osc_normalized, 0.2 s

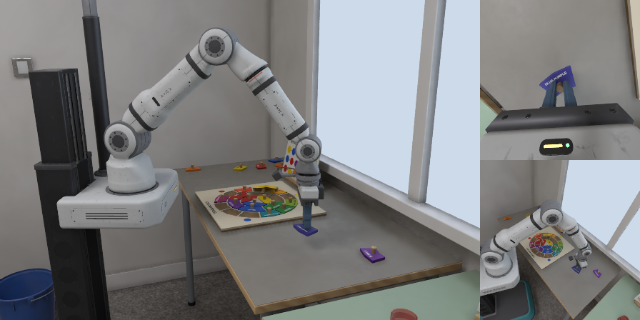R 601 -101 76, 0 -1 -100, -2 100 -1, 13. Base. Camera 482 -1238 575, -6 96 -26, 100 6 -2

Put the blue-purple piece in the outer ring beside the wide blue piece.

[-0.249, 0.249, -0.002, 0.010, -0.005, 0.132, 1.00, 0.000, 0.000, 0.000]
